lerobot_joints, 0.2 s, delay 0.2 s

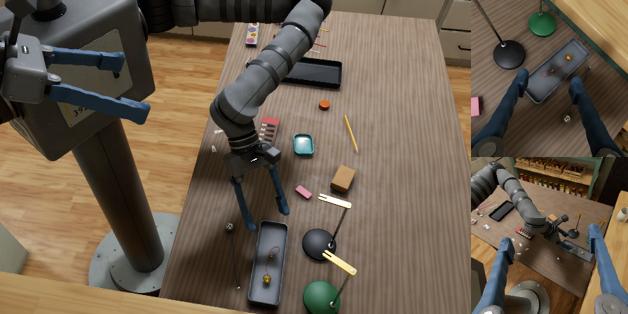R joints 86 38 -22 135 -114 109 -4, 344 -61 482, 39 76 -52, 91 -41 9, 124. L joints 94 42 -104 129 -154 79 56, 520 84 107, 57 -22 -79, -36 -93 1, 70. Camera 761 -295 885, -40 46 -79, 76 65 0
{"right_j1.pos": 86.3, "right_j2.pos": 38.5, "right_j3.pos": -22.5, "right_j4.pos": 134.7, "right_j5.pos": -114.0, "right_j6.pos": 108.6, "right_j7.pos": -4.2, "right_grip.pos": 100, "left_j1.pos": 94.4, "left_j2.pos": 42.0, "left_j3.pos": -104.4, "left_j4.pos": 129.2, "left_j5.pos": -154.5, "left_j6.pos": 78.9, "left_j7.pos": 55.6, "left_grip.pos": 56}

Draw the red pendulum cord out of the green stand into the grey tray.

{"right_j1.pos": 86.4, "right_j2.pos": 38.5, "right_j3.pos": -22.5, "right_j4.pos": 134.7, "right_j5.pos": -114.1, "right_j6.pos": 108.6, "right_j7.pos": -4.2, "right_grip.pos": 100, "left_j1.pos": 97.3, "left_j2.pos": 42.7, "left_j3.pos": -104.2, "left_j4.pos": 131.5, "left_j5.pos": -151.9, "left_j6.pos": 80.4, "left_j7.pos": 55.3, "left_grip.pos": 56}
